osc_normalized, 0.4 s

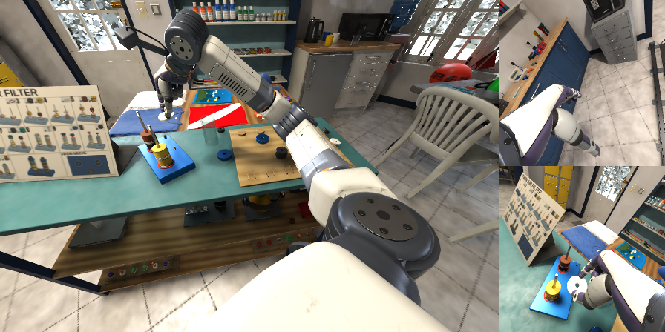R 620 -193 223, 9 29 -95, 99 -13 5, 16, tips 15 24 124, 15 67 126, 7 44 65, -10 43 57, -22 41 52. L 100 731 205, -1 0 -100, 12 -99 0, 96, tips 15 12 123, 21 -106 124, 4 -106 125, -13 -107 122, -28 -104 102. Base. Head -43 44. Camera 110 -56 445, 53 -49 -69, -68 -73 0

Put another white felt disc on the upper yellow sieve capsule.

[0.090, 0.276, -0.050, 0.000, 0.000, 0.000, 0.97, 0.000, 0.000, 0.000, 0.000, 0.000, 0.000, 0.000, 0.000, 0.000, 0.000, 0.000, 0.000, 0.000, 0.000, 0.000, 0.000, 0.000, 0.000, 0.000, 0.000, 0.000, -1.00, 0.000, 0.000, 0.000, 0.000, 0.000, 0.000, 0.000, 0.000, 0.000, 0.000, 0.000, 0.000, 0.000, 0.000, 0.000, 0.000, 0.000, 0.000, 0.000, 0.000]
